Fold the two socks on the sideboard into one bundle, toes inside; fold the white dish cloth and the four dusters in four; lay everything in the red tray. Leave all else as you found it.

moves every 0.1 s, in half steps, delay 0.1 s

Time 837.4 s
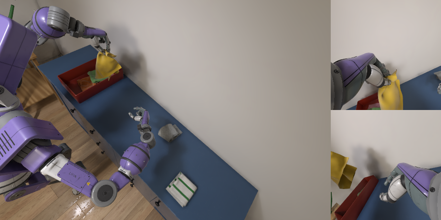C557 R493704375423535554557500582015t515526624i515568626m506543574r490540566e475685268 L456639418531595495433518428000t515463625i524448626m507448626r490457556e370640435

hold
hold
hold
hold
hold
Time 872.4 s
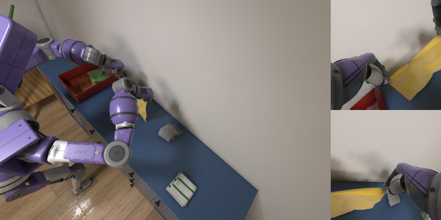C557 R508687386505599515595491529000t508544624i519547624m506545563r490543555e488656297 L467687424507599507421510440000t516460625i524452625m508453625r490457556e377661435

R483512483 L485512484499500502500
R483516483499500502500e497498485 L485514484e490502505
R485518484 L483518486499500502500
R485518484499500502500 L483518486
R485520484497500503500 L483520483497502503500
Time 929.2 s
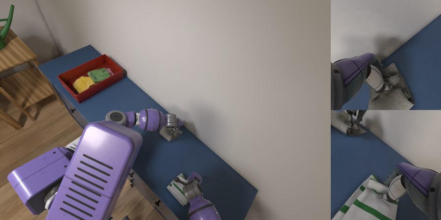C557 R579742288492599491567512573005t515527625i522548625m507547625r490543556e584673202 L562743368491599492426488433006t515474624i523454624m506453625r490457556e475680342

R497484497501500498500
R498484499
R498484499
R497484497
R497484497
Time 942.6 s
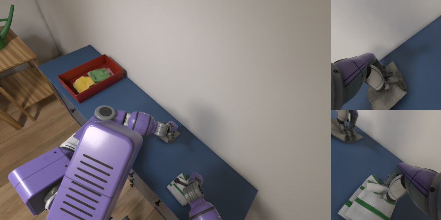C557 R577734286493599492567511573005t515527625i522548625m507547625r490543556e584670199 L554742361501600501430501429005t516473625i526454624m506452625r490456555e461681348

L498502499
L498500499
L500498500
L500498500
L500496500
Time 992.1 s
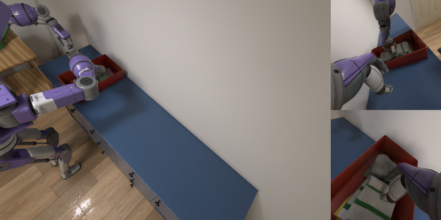C557 R409729456484597482566524571027t515526624i523568625m506568625r490540566e437667381 L364706498500600500409500542040t515481624i524425625m506425625r490460566e281666474

R498496499504500498500t500501500
R500496500505500497500
R500496500504500495500
R500496500504500495500
R500496500504500495500
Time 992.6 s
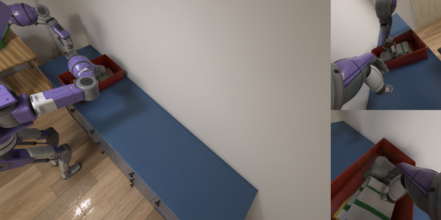C557 R409728456486598485567520572026t515526624i523567625m506568625r490540566e438667380 L364706498500600500409500542040t515481624i524425625m506425625r490460566e281666474

hold
hold
hold
R503496503503500497500
R505492504507500495500
R505492504508500494500
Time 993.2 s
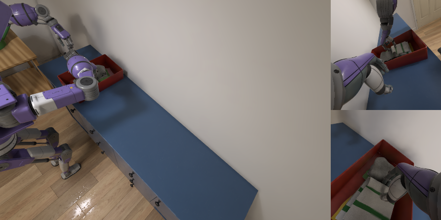C557 R409728456489599488567516572026t515527624i523567625m506568625r490540566e438667380 L364706498500600500409500542040t515481624i524425625m506425625r490460566e281666474

R505494504505500494500
R506494505505500494500
R505492507508500494500
R506492505508500494500
R506492505505500494500
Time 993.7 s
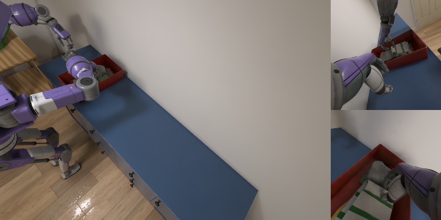C557 R411725458495600495568507573026t515527624i523567625m506568625r490540566e439666379 L364706498500600500409500542040t515481624i524425625m506425625r490460566e281666474

R506490508504500495500
R506486508503500497500e499484504
R508484509503500497500e501488498
R509484508503500497500e500492500
R509486508e500492500
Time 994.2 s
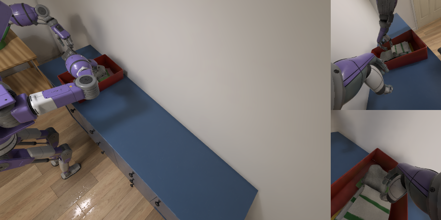C557 R413722460499600498568502573026t515527624i523567625m506568625r490540566e438664380 L364706498500600500409500542040t515481624i524425625m506425625r490460566e281666474

R508486507501500498500e501492498
R506478502503498500500e504488495
R505472494
R506468490500498500500 L500500500
R505470488
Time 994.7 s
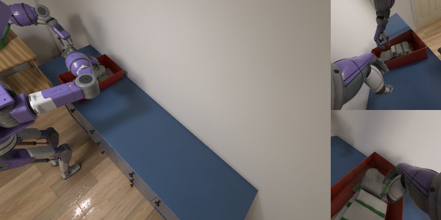C557 R415717461500600500567500574026t515527624i523567625m506568625r490540566e439661378 L364706498500600500409500542040t515481624i524425625m506425625r490460566e281665474

R504468490500498500500
R504468490500496500500
R504468490
R505472491
R502482494
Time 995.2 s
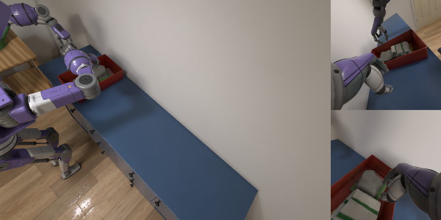C557 R416708458500600500566500575026t515527624i523567625m506568625r490540566e442657375 L364706498500600500409500542040t515481624i524425625m506425625r490460566e281665474

hold
R500500500500498500500
hold
hold
R506494490t500496500i500504500m500503500 L498494499500494500500t500503500i500498500m500498500
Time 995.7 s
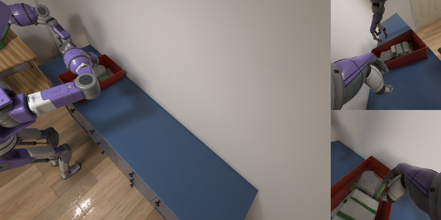C557 R416706457500600500565500576026t515527624i523567625m506568625r490540566e442656374 L364706498500600500409500542040t515481624i524425625m506425625r490460566e281665474

R514488478500498500500t500490500i500509500m500509500e514488475 L498488499500488500500t500508500i500492500m500492500
R516484472501496498500t500485500i500514500m500514500e516486469 L497484497500486500500t500514500i500487500m500487500
R515486471t500483500i500517500m500517500e515492471 L498486496498486499500t500517500i500483500m500483500
R514486472500496500500t500482500i500518500m500517500e515492468 L498486499500486497500t500518500i500485500m500482500
R515486473500496500500t500482500i500515500m500517500 L497486500501486498500t500516499i500486500m500482500
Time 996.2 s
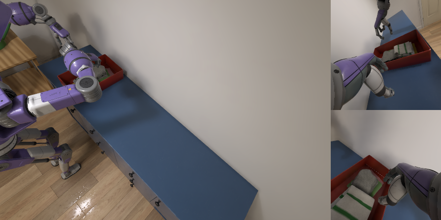C557 R420703452501600501564499577054t515513624i524581625m506582625r490540566e445654368 L364703498501600500405501533066t515494624i524412626m506413625r490460566e279665473

R516484472501496498500t501483499i500517499m500517500 L497484497500486500500t500513499i500490500m500487500
R515488473t501487499i500513499m500514500 L498486496498486499500i500493499
R515486473500496500500t500492499 L498486499500486497500i500496499
R515486473500496500500 L497486500498486499500
R515486473 L497484497500486500500
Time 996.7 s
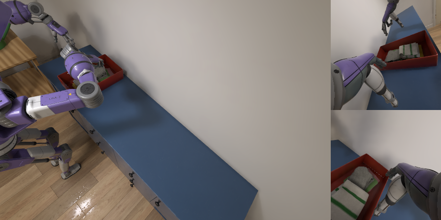C557 R424699444501600502561498579096t515488623i524606624m506606625r490540566e449652359 L363699498502600500402502520096t515512623i524396625m506394626r490460566e275663472

R515486473501496498500 L497484497500486500500
R516486472 L498486499500486497500
R515486471500496500500 L500486497500486497500
R514486472500496500500 L497486497500486500500
R515484473e506488463 L497486497500484500500
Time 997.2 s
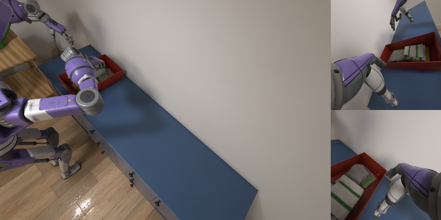C557 R428695437502600503558497581096t515488623i524606624m506606625r490540566e451651350 L363695497503600500400503506096t515512623i524396625m506394626r490460566e272662471

R515486473501496498500 L495488496498486499500
R512488471 L494488495500486497500
R512490471500496500500 L494488495501486498500
R512488471500496500500 L495488493501486498500
R512488474501496498500 L495490493501486498500
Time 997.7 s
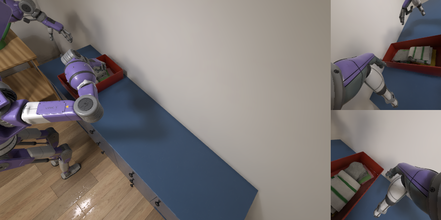C557 R432692429503600504555496583096t515488623i524606624m506606625r490540566e452650340 L361692496504600501400504492096t515512623i524396625m506394626r490460566e268660469

R512488474501494498500 L492490493500486497500
R512488471 L492488493500486497500
R512488471503496500500 L492488493500486500500
R512490471503494500500 L494488495500486500500
R512490471 L495488493500486497500
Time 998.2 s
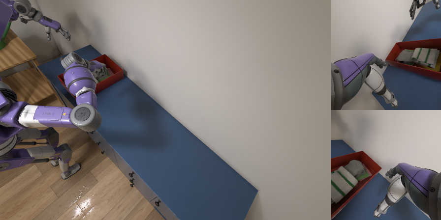C557 R435688422503600506551493586096t515488623i524606624m506606625r490540566e452650329 L360688494506600502402506479096t515512623i524396625m506394626r490460566e265659467

R511490472500496500500 L495488493500486497500
R511490472500496500500 L492488493501486498500
R514488472501496498500 L492490493501486498500
R514488472501494498500 L494490495501486498500
R512488471 L494490495500486500500
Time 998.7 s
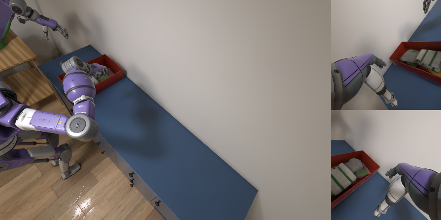C557 R439685413504600507547492588096t515488623i524606624m506606625r490540566e451651316 L358685492508600503407508465096t515512623i524396625m506394626r490460566e262658465

R512490474501496498500 L494490495498486499500
R507494485
L498498499
hold
hold
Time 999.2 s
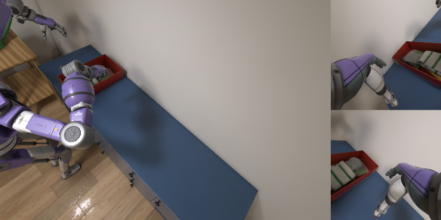C557 R441684409504600508545491589096t515488623i524606624m506606625r490540566e449652312 L357683491508600503410509458096t515512623i524396625m506394626r490460566e261658465

hold
hold
hold
hold
hold
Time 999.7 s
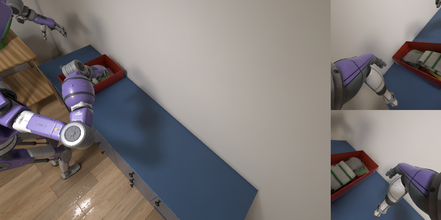C557 R441684409504600508545491589096t515488623i524606624m506606625r490540566e449652312 L357683491508600503410509458096t515512623i524396625m506394626r490460566e261658465

hold
hold
hold
hold
hold
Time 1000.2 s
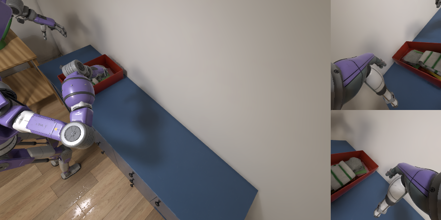C557 R441684409504600508545491589096t515488623i524606624m506606625r490540566e449652312 L357683491508600503410509458096t515512623i524396625m506394626r490460566e261658465

done
